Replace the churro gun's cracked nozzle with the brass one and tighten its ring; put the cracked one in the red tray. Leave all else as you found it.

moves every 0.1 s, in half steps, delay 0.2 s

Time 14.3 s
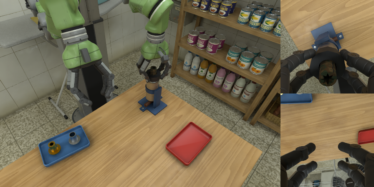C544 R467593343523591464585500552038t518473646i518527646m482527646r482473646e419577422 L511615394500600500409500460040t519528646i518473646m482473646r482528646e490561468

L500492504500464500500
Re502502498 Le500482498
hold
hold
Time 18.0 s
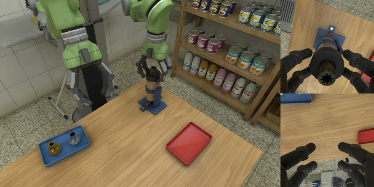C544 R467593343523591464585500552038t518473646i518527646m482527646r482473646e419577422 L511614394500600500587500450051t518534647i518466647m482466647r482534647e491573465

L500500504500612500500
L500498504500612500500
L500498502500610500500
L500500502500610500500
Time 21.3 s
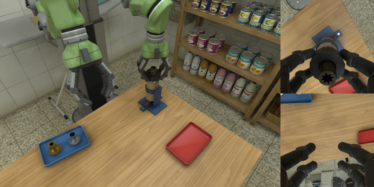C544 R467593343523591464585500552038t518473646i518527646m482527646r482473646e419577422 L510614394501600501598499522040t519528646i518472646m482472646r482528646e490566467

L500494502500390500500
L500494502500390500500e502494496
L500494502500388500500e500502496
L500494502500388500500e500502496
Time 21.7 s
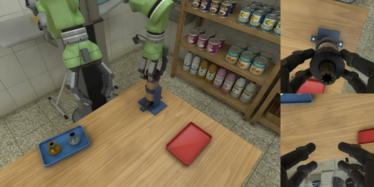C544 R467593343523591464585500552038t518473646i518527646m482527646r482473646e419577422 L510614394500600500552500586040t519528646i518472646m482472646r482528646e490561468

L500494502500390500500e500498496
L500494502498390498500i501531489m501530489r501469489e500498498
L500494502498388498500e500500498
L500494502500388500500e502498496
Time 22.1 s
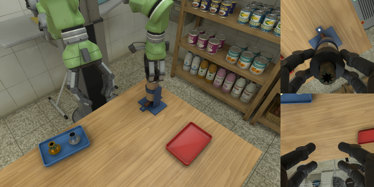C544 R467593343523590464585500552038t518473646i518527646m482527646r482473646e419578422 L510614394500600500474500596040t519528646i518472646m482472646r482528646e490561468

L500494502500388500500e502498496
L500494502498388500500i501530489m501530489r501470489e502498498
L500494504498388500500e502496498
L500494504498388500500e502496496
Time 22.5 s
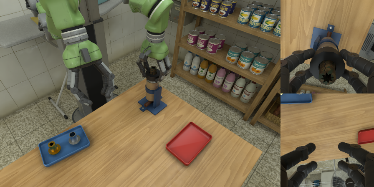C544 R467592343523591464585500552038t518473646i518527646m482527646r482473646e419578422 L510614394500600501417500556040t519528646i518472646m482472646r482529646e490561467

L500494502500388500500e502496496
L500492502500390500500t499480493i501530489m501530489r501470489e502498496
L500492502500392500500i501530489m501530489r501470489e502496496
L500492502498398500500i501530489m501530489r501470489
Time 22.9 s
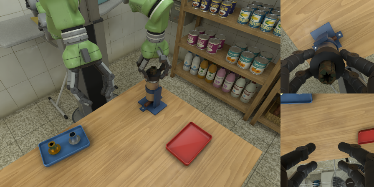C544 R467593343523591464585500552038t518473646i518527646m482527646r482473646e419578422 L510614394500600500405500469040t519528646i518472646m482472646r482529646e490561468

L500494504498432498500t499479493i501530489m501530489r501469489
L500494504500470498500i501530488m501530488r501469488
Re502502498 L500494504500494500500i501530489m501530489r501469489e502476498
Li501530489m501530489r501469489
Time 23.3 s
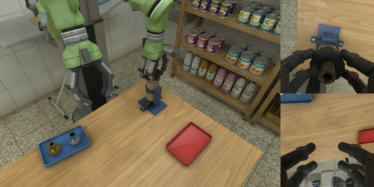C544 R467593343523591464585500552038t518473646i518527646m482527646r482473646e419577422 L510614394500600500437500422040t519528646i518472646m482472646r482529646e490560468

Li501530489m501530489r501470489
Lt499482494i501526491m501526491r501474491
Lt500492498i501511497m501511497r501488497
Lt500501500i500499500m500499500r500500501
L500494502t500501500r500501500
L500494502500502500500t500501500i500499500m500499500r500501500
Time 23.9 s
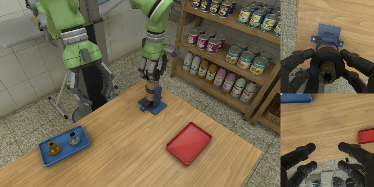C544 R467593343523591464585500552038t518473646i518527646m482527646r482473646e419578422 L510614394500600500439500421042t519529646i518471646m482471646r482529647e490557468

Lt500502500i500499500m500499500r500501499
L500498504500504500500t500503500i500497500m500497500r500503500e502508496
Re502500496 L500500504500538500500t500503500e502516496
L500500504500580500500r500502500
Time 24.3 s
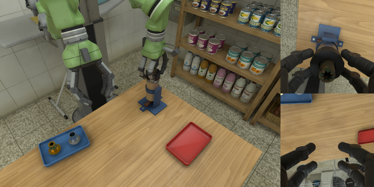C544 R467592343523591464585500552038t518473646i518527646m482527646r482473646e419578422 L511613393500600500438500421046t519531647i518469647m482469646r482532647e490557468

L500500504500606500500
L500500504500610500500
L500500504502612500500
L500500502500612500500
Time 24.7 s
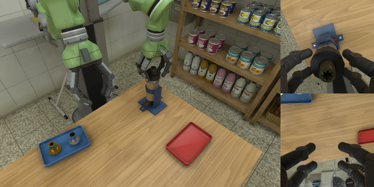C544 R467593343523591464585500552038t518473646i518527646m482527646r482473646e419578421 L511613393500600500409500458051t519533646i518467647m482467646r482534647e490560468

L500500502500612500500
L500500504500610500500t500501500
L500498502500610500500
L500500502500612500500
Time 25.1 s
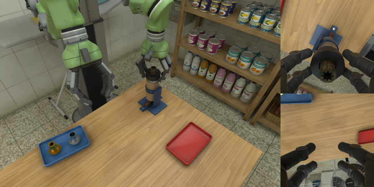C544 R467593343523591464585500552038t518473646i518527646m482527646r482473646e419578422 L511613394501600500411500546051t519533646i518467647m482466646r482534647e490564467

L500500504500612500500
L500498504500612500500
L500498502502612500500
L500498502502610500500
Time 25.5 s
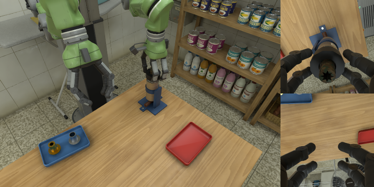C544 R467593343523591464585500552038t518473646i518527646m482527646r482473646e419578422 L510613394500600500472500596052t519534646i518467647m482466646r482534647e491567467

L500500502500610500500
L500500504500612500500
L500500504500612500500
L500498502500612500500e500504496
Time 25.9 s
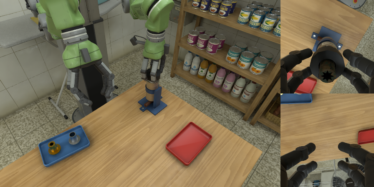C544 R467593343523591464585500552038t518473646i518527646m482527646r482473646e419578422 L511613393500600500550500586052t519534646i518467647m482466646r482534647e491570466

L500498502500610500500
L500498502500610500500e500500496
L500500504500612500500e500502496
L500498504500612500500e500498498
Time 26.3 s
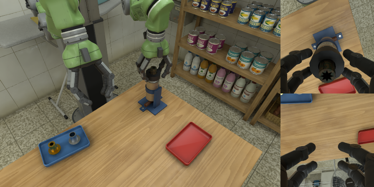C544 R467592343523591464585500552038t518473646i518527646m482527646r482473646e419577422 L511613394500600500597500523052t519534646i518467647m482466646r482534647e491572465

L500500504500612500500e500498498
L500498502500610500500e500498496
L500500502500610500500e500502496
L500498502500612500500e500500498
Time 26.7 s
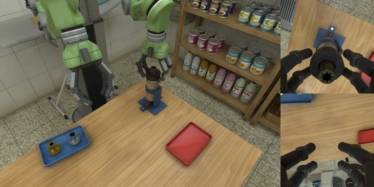C544 R467593343523591464585500552038t518473646i518527646m482527646r482473646e419577422 L511614394500600500584500445052t519534646i518467647m482466646r482534647e491572465

L500498502500612500500e500500500
L500498504500612500500
L500500504500612500500
L500498502500612500500
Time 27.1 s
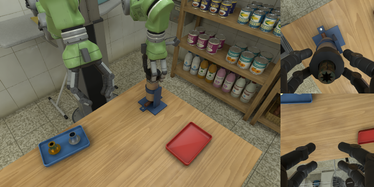C544 R467592343523591464585500552038t518473646i518527646m482527646r482473646e419577422 L511614393500600500528500404052t519534646i518467647m482466646r482534647e491572465

L500500502500608500500
L500498504500606500500
L500498504500576500500
L500498504500534500500
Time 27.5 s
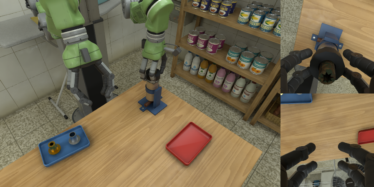C544 R467593343523591464585500552038t518473646i518527646m482527646r482473646e419577422 L511614393501600500442501418052t519534646i518467647m482466646r482534647e491576464

hold
L500498502
hold
Lt500499500i500501500m500501500r500499500
Lt500495500i500505500m500505500r500495500
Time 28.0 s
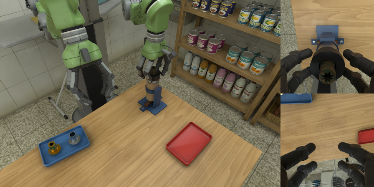C544 R467593343523591464585500552038t518473646i518527646m482527646r482473646e419577422 L511614393501600500424501435052t519534646i518467647m482466646r482534647e491577464

hold
Lt500495500i500505500m500505500r500495500
L500498504500498500500i500502500m500501500r500498500
Lt500490497i500515496m500516496r500484496
L500498504500496500500t500480494i500528490m500529490r500470490
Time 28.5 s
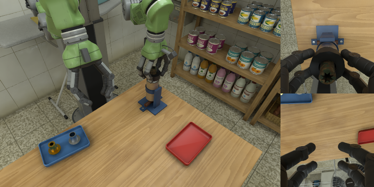C544 R467593343523591464585500552038t518473646i518527646m482527646r482473646e419577422 L511614393501600500424501435044t519530647i518470647m482469647r482531647e491577464

L500498504498466500500t500475491i500536485m500536485r500463485
L500498502498424500500i500534486
L500496502500398500500t499478492i500533487m500533487r500467486
L500496502500390500500t499480493i500530489m500530489r500469488
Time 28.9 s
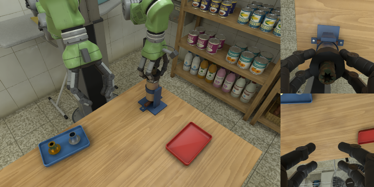C544 R467593343523591464585500552038t518473646i518527646m482527646r482473646e419577422 L511614394500600500437500423039t519527646i518473646m482472646r482528646e491577464

L500496502498388500500i500529489m500529489r500470488
L500496502498388500500t499481494m500528490r500471489
L500496502500388500500i500528490
L500496502500388500500t499482494r500472489
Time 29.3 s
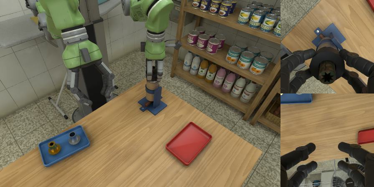C544 R467593343523591464585500552038t518473646i518527646m482527646r482473646e419577422 L510614394500600500511500401039t519527646i518473646m482472646r482528646e491573465

L500496502500390500500r500472490
L500496502498390500500i500527490m500527490
L500496502498388500500
L500496502500388500500
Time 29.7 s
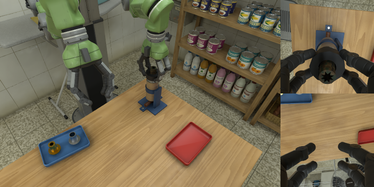C544 R467593343523591464585500552038t518473646i518527646m482527646r482473646e419577422 L510614394500600500573500432039t519527646i518473646m482472646r482528646e491568466

L500496502500388500500i500528490m500528490
L502494502500390500500e500486500
L502494502498390500500
L502494502500388498500
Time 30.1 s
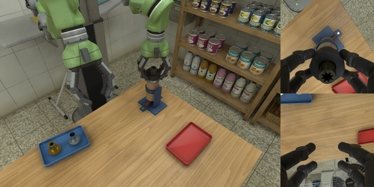C544 R467593343523591464585500552038t518473646i518527646m482527646r482473646e419577422 L510613394500600500599500516039t519527646i518473646m482472646r482528646e490563467

L502494502500388498500e500486498
L502494502500388500500e502498496
L502494502498388500500e502504498
L502494502498390500500e500498498
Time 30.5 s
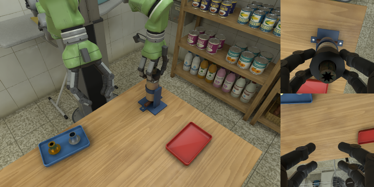C544 R467593343523591464585499552038t518473646i518527646m482527646r482473646e419578422 L510613394500600500556499583039t519527646i518473646m482472646r482528646e490561468

L502494502500390500500e500498496
L502494502500388500500e502498496
L502494504500388498500e500498496
L502494504500388498500e500500498
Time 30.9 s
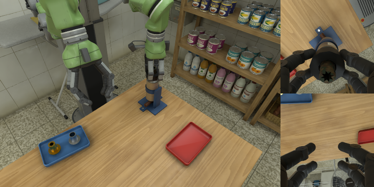C544 R467592343523590464585499552038t518473646i518527646m482527646r482473646e419578422 L510613393500600500490500599039t519527646i518473646m482472646r482528646e490561468

L502494504498388500500e502498498
L502494504498388500500e502498498
L502494504500390500500e502496496
L500494504500390500500e503498494
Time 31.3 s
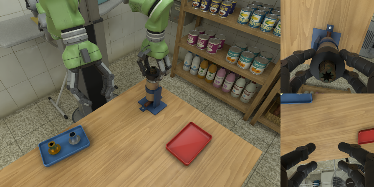C544 R467593343523591464585499552038t518473646i518527646m482527646r482473646e419578422 L510613393500600500415500552039t519527646i518473646m482472646r482528646e490561468

L500494504500388500500e502496496
L500492504498388500500e500496498
L500492504498388500500e500492498
L500494504500390500500
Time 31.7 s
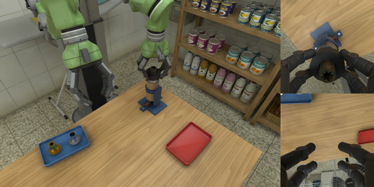C544 R467593343523591464585500552038t518473646i518527646m482527646r482473646e419578422 L511613393500600500403500475039t519527646i518473646m482472646r482528646e490561468

L500500504500420500500
L500500502500464500500
L500500502
hold
